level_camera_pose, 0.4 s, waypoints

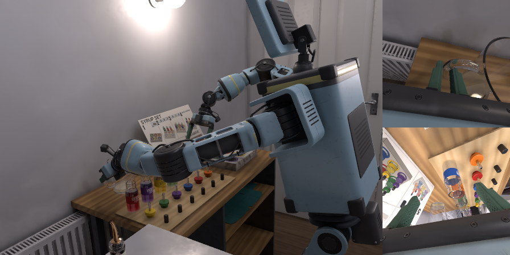R 4 450 1458, -34 87 -37, 73 0 -68, 110. L -382 515 1191, -63 63 45, 57 -2 82, 15. Base. Camera 1470, -1 26 97, 100 5 0
R501613614466587463573500432110 L405629548437563545557498582015 B500500500

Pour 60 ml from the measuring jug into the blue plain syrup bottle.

R501612614466587463574500432110 L405611549437564544557499582000
